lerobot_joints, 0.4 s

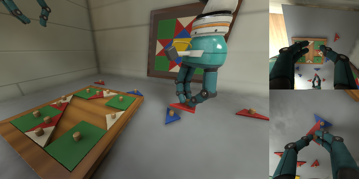R joints 107 38 -79 102 90 -85 51, 437 1 84, -1 -1 -100, 81 58 -1, 4, tips 0 -11 145, 12 10 147, -12 11 147. L joints 102 116 -64 96 -71 105 9, 375 529 302, 0 1 -100, 100 2 0, 29, tips 0 24 146, 12 -22 147, -12 -22 147. Torso joints 422. Base. Camera 184 41 208, 82 40 -41, 44 -90 0
{"right_j1.pos": 107.0, "right_j2.pos": 38.0, "right_j3.pos": -79.3, "right_j4.pos": 101.7, "right_j5.pos": 90.0, "right_j6.pos": -84.6, "right_j7.pos": 51.1, "right_grip.pos": 3, "right_thumb_x.pos": 0.0, "right_thumb_y.pos": -10.8, "right_thumb_z.pos": 145.4, "right_index_x.pos": 11.5, "right_index_y.pos": 10.5, "right_index_z.pos": 146.6, "right_middle_x.pos": -11.5, "right_middle_y.pos": 10.6, "right_middle_z.pos": 146.6, "left_j1.pos": 101.6, "left_j2.pos": 115.7, "left_j3.pos": -64.5, "left_j4.pos": 95.7, "left_j5.pos": -70.9, "left_j6.pos": 104.7, "left_j7.pos": 9.5, "left_grip.pos": 23, "left_thumb_x.pos": 0.0, "left_thumb_y.pos": 23.7, "left_thumb_z.pos": 145.9, "left_index_x.pos": 11.5, "left_index_y.pos": -22.2, "left_index_z.pos": 146.7, "left_middle_x.pos": -11.5, "left_middle_y.pos": -22.5, "left_middle_z.pos": 146.8, "t1.pos": 421.8, "forward.pos": 0.0, "left.pos": 0.0, "turn_left.pos": 0.0}

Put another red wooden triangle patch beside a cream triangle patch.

{"right_j1.pos": 110.8, "right_j2.pos": 18.6, "right_j3.pos": -78.6, "right_j4.pos": 88.5, "right_j5.pos": 89.5, "right_j6.pos": -85.7, "right_j7.pos": 73.0, "right_grip.pos": 0, "right_thumb_x.pos": 0.0, "right_thumb_y.pos": -7.3, "right_thumb_z.pos": 144.0, "right_index_x.pos": 11.5, "right_index_y.pos": 8.3, "right_index_z.pos": 145.7, "right_middle_x.pos": -11.5, "right_middle_y.pos": 7.7, "right_middle_z.pos": 145.7, "left_j1.pos": 101.5, "left_j2.pos": 115.7, "left_j3.pos": -64.6, "left_j4.pos": 95.7, "left_j5.pos": -70.8, "left_j6.pos": 104.5, "left_j7.pos": 9.4, "left_grip.pos": 23, "left_thumb_x.pos": 0.0, "left_thumb_y.pos": 23.8, "left_thumb_z.pos": 145.9, "left_index_x.pos": 11.5, "left_index_y.pos": -22.1, "left_index_z.pos": 146.6, "left_middle_x.pos": -11.5, "left_middle_y.pos": -22.6, "left_middle_z.pos": 147.0, "t1.pos": 422.7, "forward.pos": -0.1, "left.pos": -0.2, "turn_left.pos": 0.0}
